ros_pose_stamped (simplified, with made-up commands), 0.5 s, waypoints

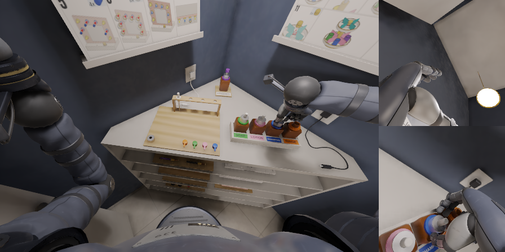R 458 -392 992, 1 -1 -100, 47 -88 1, 39, tips 14 19 124, 24 73 125, 6 74 125, -10 40 62, -22 40 56. L 344 219 1435, 32 -63 70, 20 -68 -71, 96, tips 15 12 123, 21 -106 124, 4 -106 125, -13 -107 122, -28 -104 102. Camera 126 -4 1394, 62 -3 -78, -4 -100 0
right_pose: {position: {x: 0.4584, y: -0.3921, z: 0.9919}, orientation: {x: 0.970, y: 0.242, z: 0.005, w: 0.004}}
right_gripper: {position: 0.0391}
right_thumb: {thumb_x: 0.0145, thumb_y: 0.0195, thumb_z: 0.1242}
right_index: {index_x: 0.0237, index_y: 0.0734, index_z: 0.1250}
right_middle: {middle_x: 0.0058, middle_y: 0.0737, middle_z: 0.1249}
right_ring: {ring_x: -0.0096, ring_y: 0.0403, ring_z: 0.0616}
right_little: {little_x: -0.0220, little_y: 0.0397, little_z: 0.0558}
left_pose: {position: {x: 0.3439, y: 0.2187, z: 1.4353}, orientation: {x: -0.114, y: 0.369, z: -0.909, w: 0.159}}
left_gripper: {position: 0.0960}
left_thumb: {thumb_x: 0.0151, thumb_y: 0.0120, thumb_z: 0.1231}
left_index: {index_x: 0.0211, index_y: -0.1057, index_z: 0.1242}
left_middle: {middle_x: 0.0040, middle_y: -0.1062, middle_z: 0.1253}
left_ring: {ring_x: -0.0125, ring_y: -0.1069, ring_z: 0.1215}
left_little: {little_x: -0.0281, little_y: -0.1044, little_z: 0.1022}

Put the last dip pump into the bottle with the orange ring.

right_pose: {position: {x: 0.4771, y: -0.3498, z: 1.0661}, orientation: {x: 0.956, y: 0.293, z: 0.002, w: 0.002}}
right_gripper: {position: 0.0329}
right_thumb: {thumb_x: 0.0146, thumb_y: 0.0243, thumb_z: 0.1242}
right_index: {index_x: 0.0237, index_y: 0.0703, index_z: 0.1250}
right_middle: {middle_x: 0.0063, middle_y: 0.0697, middle_z: 0.1250}
right_ring: {ring_x: -0.0096, ring_y: 0.0402, ring_z: 0.0663}
right_little: {little_x: -0.0210, little_y: 0.0394, little_z: 0.0597}
left_pose: {position: {x: 0.3440, y: 0.2185, z: 1.4353}, orientation: {x: -0.114, y: 0.369, z: -0.909, w: 0.158}}
